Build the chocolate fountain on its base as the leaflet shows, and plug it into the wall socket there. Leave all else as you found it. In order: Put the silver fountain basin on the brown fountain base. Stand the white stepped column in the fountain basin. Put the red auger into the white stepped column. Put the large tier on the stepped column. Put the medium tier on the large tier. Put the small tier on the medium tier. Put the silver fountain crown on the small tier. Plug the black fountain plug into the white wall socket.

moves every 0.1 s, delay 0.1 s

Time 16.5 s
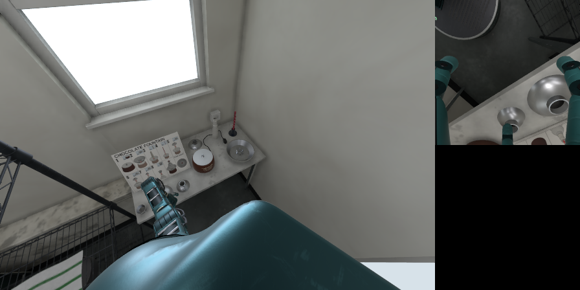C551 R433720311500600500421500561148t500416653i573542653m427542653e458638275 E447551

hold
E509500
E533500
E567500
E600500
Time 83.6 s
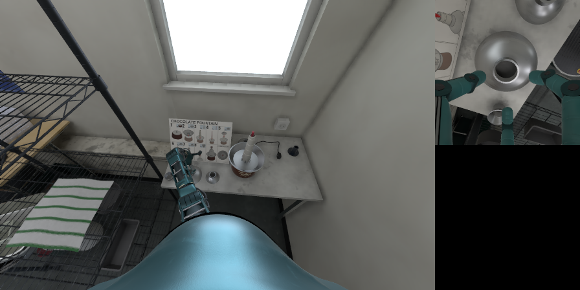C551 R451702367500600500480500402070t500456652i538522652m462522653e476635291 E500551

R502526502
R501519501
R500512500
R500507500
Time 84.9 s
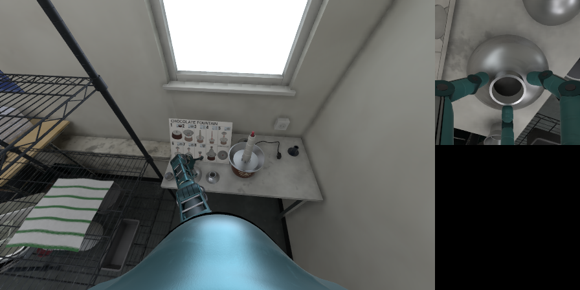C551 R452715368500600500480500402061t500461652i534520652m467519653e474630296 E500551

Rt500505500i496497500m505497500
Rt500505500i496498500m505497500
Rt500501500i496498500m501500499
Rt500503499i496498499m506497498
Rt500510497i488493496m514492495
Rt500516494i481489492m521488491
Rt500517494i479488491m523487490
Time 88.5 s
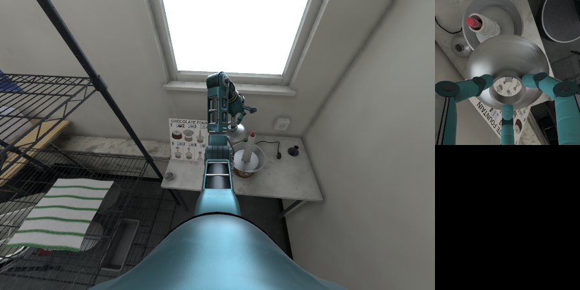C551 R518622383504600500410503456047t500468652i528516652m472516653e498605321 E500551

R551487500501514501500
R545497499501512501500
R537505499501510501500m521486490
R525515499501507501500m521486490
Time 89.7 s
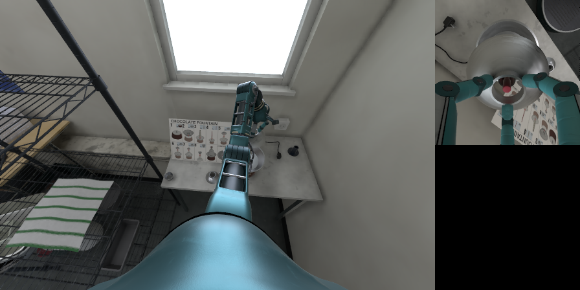C551 R544635383500600500402500479047t500468652i528516652m472516652e513604320 E500551

Rm521486490
Rm521486490
Rm521486490
Rm521486490
Rm521486490
R500500500m521486490
R501502500m521486490
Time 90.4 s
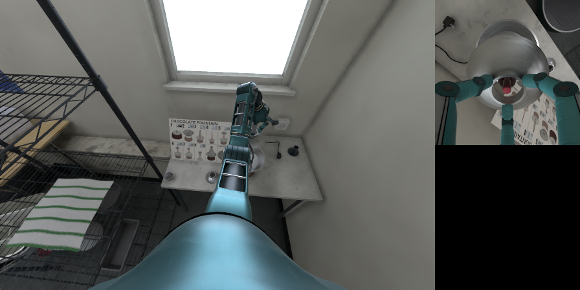C551 R544636383500600500402500479047t500468652i528516652m472516652e513605320 E500551

R501505499m520486490
R501511499m520486491
R500517500m520486491
R500524500m520486491
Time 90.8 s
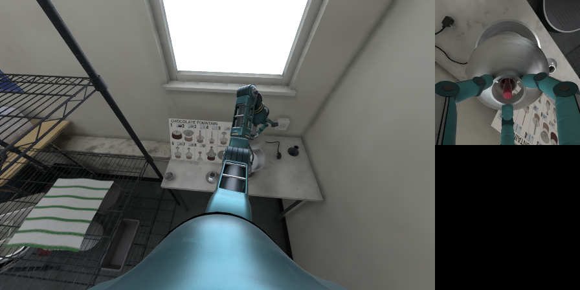C551 R544639383500600500402500479047t500468652i528516652m472516652e513606319 E500551

R500529500m520486491
R500531500m520486491
R500530500m520486491
R500525500m520486491
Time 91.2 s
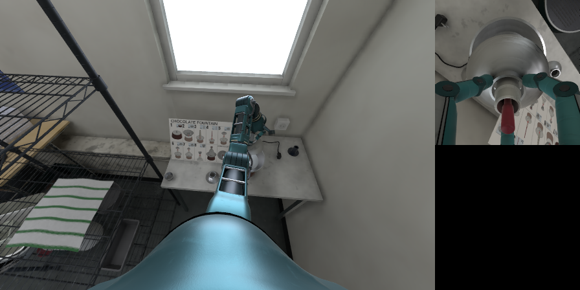C551 R544652383500600500402500479047t500468652i528516652m472516652e513610317 E500551

R500519499m520486491
R500511500m520486491
R499506500t500513496i485491494m515489494
Rt500504499i495497499m505496499
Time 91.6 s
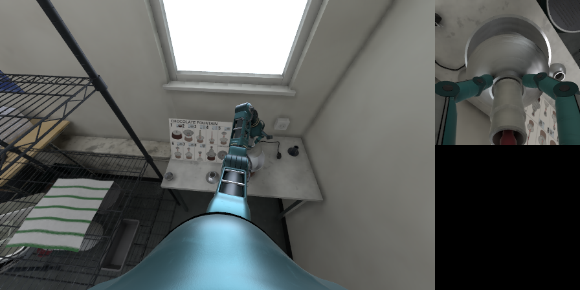C551 R544659383500600500402500479047t500468652i528516652m472516652e512612315 E500551

R500500499t500499500i501500500m499500500
Rt500499500
Rt500498500i501501500m499501500
R500500500t500498500i502501500m499501500
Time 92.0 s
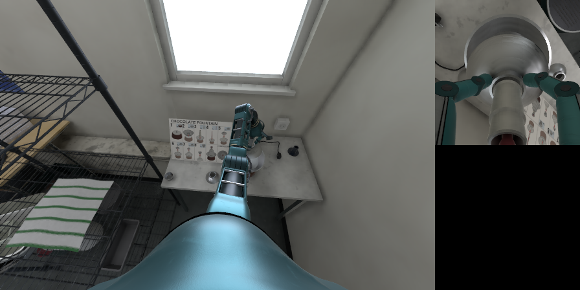C551 R544659383500600500402500479051t500466652i530517653m471517653e512613315 E500551

Rt500495500i505503500m495503500
hold
Rt500497500
Rt500498500
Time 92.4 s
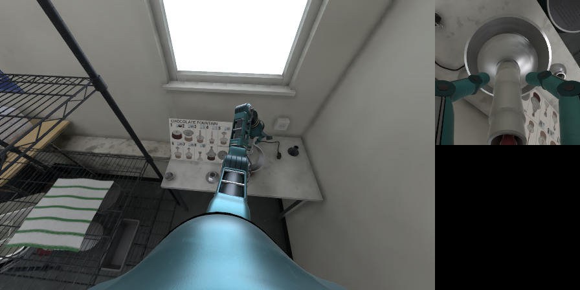C551 R544659383500600500402500479061t500462652i534520653m467519653e512612315 E500551

Rt500499500
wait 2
R500495500
R500488500
R500476500
R500466500
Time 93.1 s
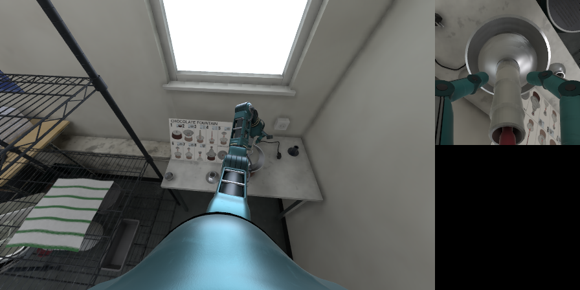C551 R544657383500600500402500479063t500460652i535520653m466520653e512612315 E500551

R500456500
R501452499t500498500i501501500m498501500
R506453496500501500500
R513459492499503501500
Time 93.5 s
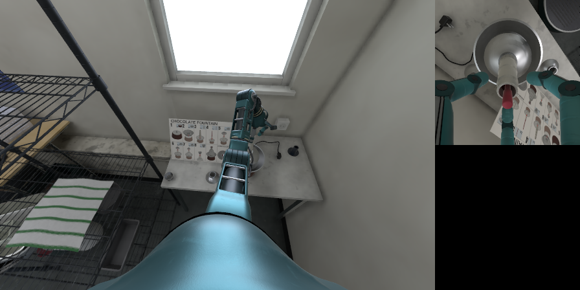C551 R544640382501600501402501479063t500460652i535520653m466520653e513607319 E500551

R523469486499505501500
R532477481499506501500
R539485476499507501500
R543489473499507501500
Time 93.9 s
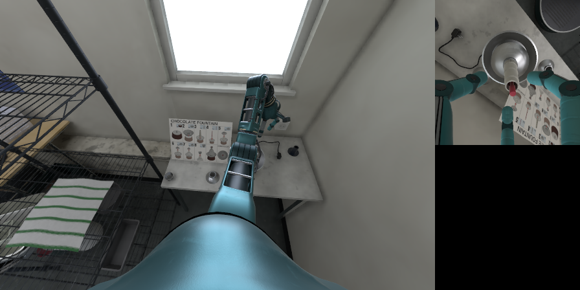C551 R553626377499600500401499485066t500459652i536521652m464521653e520601320 E500551

R544492470499508500500
R543493470499508500500
R543493470499508500500
R542493470499508500500
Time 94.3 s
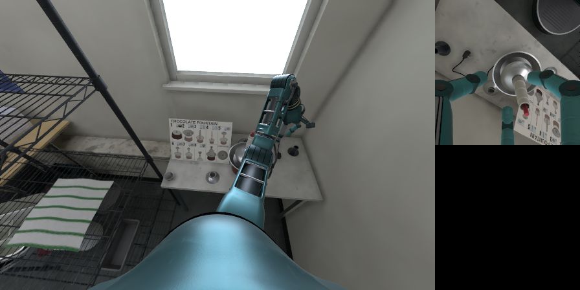C551 R571622365499600499400498497066t500459652i536521652m464521653e531601316 E500551

R542493469499508500500
R542493468500508500500
R542493468500508500500
R542493468500507500500
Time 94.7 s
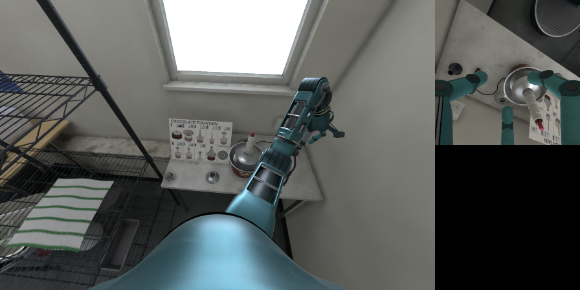C551 R590619351498600499400498509066t500459652i536521652m464521653e542599310 E500551

R541493468500507500500
R540493468500508499500
R536493471500507499500
R530495475500506499500
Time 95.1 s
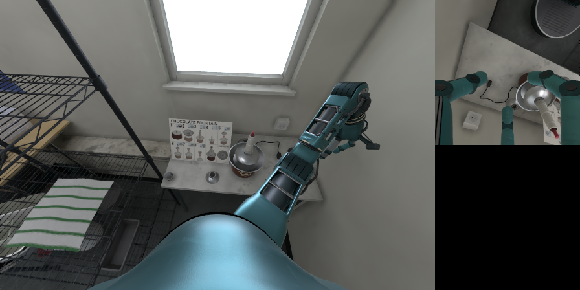C551 R607616337498600499402498520066t500459652i536521652m464521653e553595303 E500551

R520496483
R511498490500502500500
R505499496
hold
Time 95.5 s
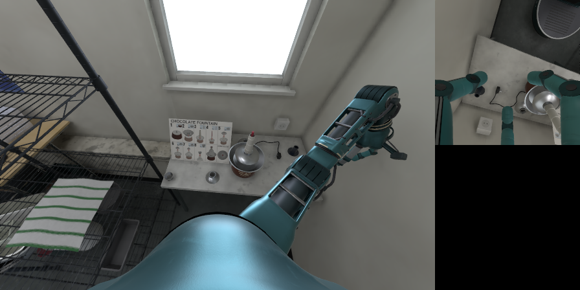C551 R616614329498600499403498525066t500459652i536521652m464521653e558592299 E500551

hold
hold
B503500503
B512500514
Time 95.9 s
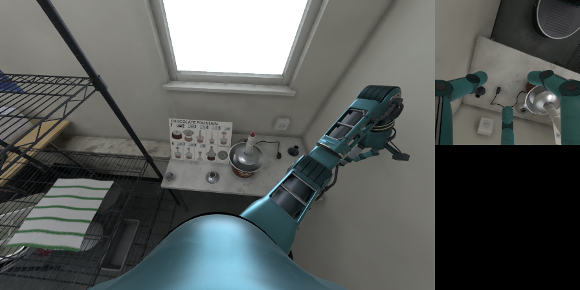C551 R617614329498600499403498526066t500459652i536521652m464521653e559592298 E500551

R499500501 B526501529
R498501505 B539502544
R497502509 B550502554
B557503562
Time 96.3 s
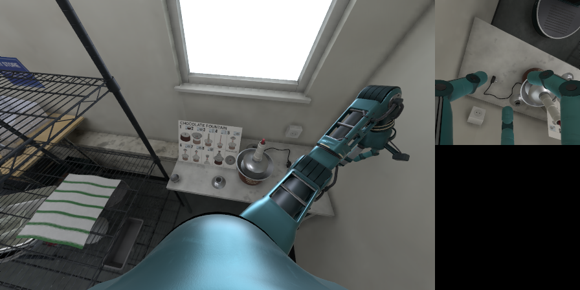C551 R617614330497600500403498526066t500459652i536521652m464521653e560592296 E500551

R498501504499500499500 B562504568
B563504570
B561504566
B556503561
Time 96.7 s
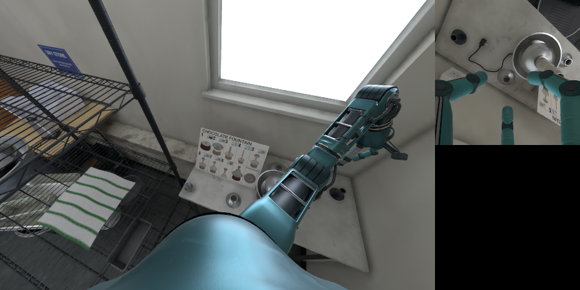C551 R617614329498600499403499526066t500459652i536521652m464521653e560592293 E500551

B548503552
B537502541
R501498495 B525501526
B511501510
